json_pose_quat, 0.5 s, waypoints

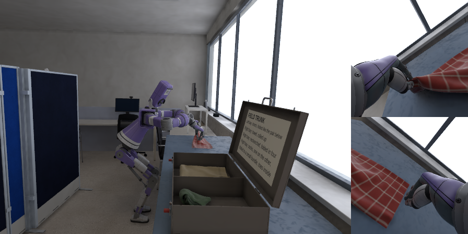R 552 -224 88, 1 0 -100, 100 1 1, 0, tips 14 40 124, 22 49 125, 4 50 125, -12 51 122. L 569 118 109, 34 0 -94, -94 0 -34, 0, tips 16 -42 122, 20 -57 124, 4 -57 124, -12 -54 122. Base. Camera 307 -2293 543, 1 99 -12, 100 -1 3
{"right": {"position": [0.552, -0.224, 0.088], "rotation": [0.001, 0.704, 0.710, 0.003], "gripper": 0.000, "thumb": [0.014, 0.040, 0.124], "index": [0.022, 0.049, 0.125], "middle": [0.004, 0.050, 0.125], "ring": [-0.012, 0.051, 0.122]}, "left": {"position": [0.569, 0.118, 0.109], "rotation": [0.120, -0.696, 0.698, -0.120], "gripper": 0.000, "thumb": [0.016, -0.042, 0.122], "index": [0.020, -0.057, 0.124], "middle": [0.004, -0.057, 0.124], "ring": [-0.012, -0.054, 0.122]}, "base": [0.000, 0.000, 0.000]}

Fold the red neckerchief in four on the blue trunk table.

{"right": {"position": [0.552, -0.224, 0.087], "rotation": [-0.001, 0.704, 0.710, 0.000], "thumb": [0.014, 0.043, 0.123], "index": [0.022, 0.051, 0.125], "middle": [0.004, 0.051, 0.125], "ring": [-0.013, 0.051, 0.122]}, "left": {"position": [0.579, 0.115, 0.121], "rotation": [0.189, -0.681, 0.683, -0.187], "thumb": [0.016, -0.047, 0.120], "index": [0.021, -0.054, 0.123], "middle": [0.004, -0.056, 0.124]}}
